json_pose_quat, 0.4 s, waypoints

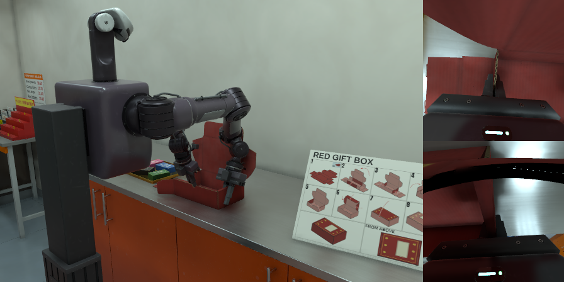R 474 -99 25, -43 -1 -90, 4 -100 -1, 9. L 534 144 20, 35 0 -93, 1 -100 0, 3. Base. Camera -595 -1089 620, 69 68 -24, 70 -72 -2
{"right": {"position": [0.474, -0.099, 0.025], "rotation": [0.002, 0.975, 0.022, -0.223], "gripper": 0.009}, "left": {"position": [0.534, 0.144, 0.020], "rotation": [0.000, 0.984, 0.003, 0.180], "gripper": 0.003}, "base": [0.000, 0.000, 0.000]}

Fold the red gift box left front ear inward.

{"right": {"position": [0.470, -0.100, 0.022], "rotation": [0.005, 0.970, 0.029, -0.242], "gripper": 0.000}, "left": {"position": [0.526, 0.144, 0.093], "rotation": [0.001, 0.983, 0.004, 0.183], "gripper": 0.018}, "base": [0.000, 0.000, -0.001]}
